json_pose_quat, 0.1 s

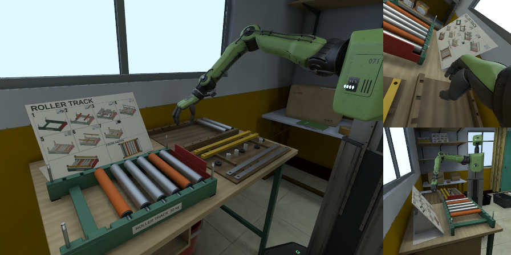R 510 -478 134, 6 -1 -100, 100 7 6, 42, tips 15 18 124, 21 75 126, 4 75 125, -13 76 122. Base. Camera 735 420 445, -26 -90 -34, -96 27 4
{"arm": {"position": [0.510, -0.478, 0.134], "rotation": [0.026, 0.681, 0.732, 0.016], "gripper": 0.042, "thumb": [0.015, 0.018, 0.124], "index": [0.021, 0.075, 0.126], "middle": [0.004, 0.075, 0.125], "ring": [-0.013, 0.076, 0.122]}, "base": [0.000, 0.000, 0.000]}

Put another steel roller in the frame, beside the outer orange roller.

{"arm": {"position": [0.491, -0.520, 0.125], "rotation": [0.016, 0.659, 0.752, 0.004], "index": [0.021, 0.076, 0.126], "ring": [-0.013, 0.076, 0.121]}}
